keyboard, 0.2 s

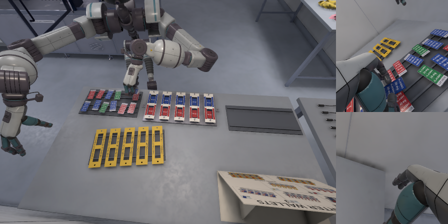R -595 601 290, 0 100 0, -44 0 -90, 119, tips 21 -14 152, 30 130 154, 6 130 155. L -225 689 630, -1 100 0, 29 0 96, 14, tips 25 -34 133, 26 -82 135, 9 -54 81. Base. Camera 761, -2 82 57, 100 3 0

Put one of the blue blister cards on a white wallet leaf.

L> d14 r1 s2 q17 x14
